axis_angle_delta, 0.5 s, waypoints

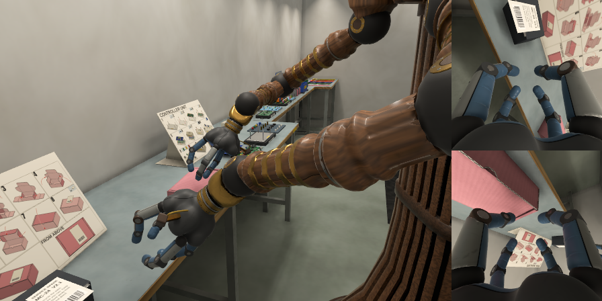R 648 -96 946, 55 21 -81, 13 93 33, 71, tips 0 -45 179, 45 0 179, 0 45 179, -46 0 179. L 721 302 935, 76 -12 -64, 65 24 72, 50, tips 0 36 178, 34 0 178, 0 -34 178, -34 0 178. Base. Camera 499 933 1362, 6 -95 -31, -100 -5 -4

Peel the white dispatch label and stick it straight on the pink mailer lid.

right position: 0.0 0.0 0.0; gripper: 7.1; thumb: 0.0 0.0 0.0; index: 0.0 0.0 0.0; middle: 0.1 0.0 0.0; ring: 0.1 0.0 0.0
left position: 1.7 4.2 -0.3; rotation: 0.67 -0.23 -0.70 21.2; gripper: 4.3; thumb: 0.0 -0.5 -0.2; index: -0.6 0.0 -0.1; middle: 0.0 0.5 -0.1; ring: 0.5 0.0 -0.1
base: 0.0 0.0 0.0
